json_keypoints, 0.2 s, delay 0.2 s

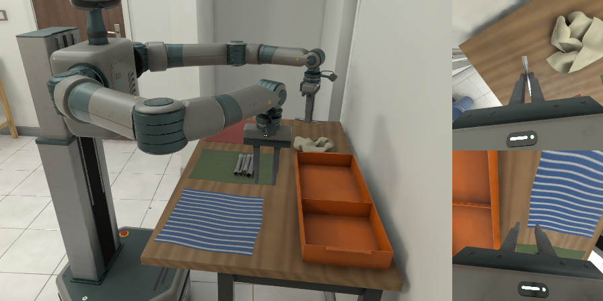R 625 -230 86, 0 0 -100, -100 4 0, 40. L 788 324 66, 1 0 -100, -30 -95 -1, 12. Base. Camera 639 -1117 625, -13 88 -45, 99 14 -1
{"right": {"points": [625.9, -229.8, 206.3, 655.3, -230.9, 86.2, 595.6, -228.6, 86.4]}, "left": {"points": [787.3, 323.9, 185.6, 783.0, 308.9, 65.5, 792.8, 339.9, 65.7]}, "base": [0.0, 0.0, 0.000]}

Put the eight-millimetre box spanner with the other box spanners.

{"right": {"points": [625.8, -230.0, 206.2, 655.2, -231.1, 86.1, 595.5, -228.7, 86.3]}, "left": {"points": [725.6, 270.6, 214.5, 719.2, 262.7, 94.5, 730.6, 279.0, 94.4]}, "base": [0.0, 0.2, 0.000]}
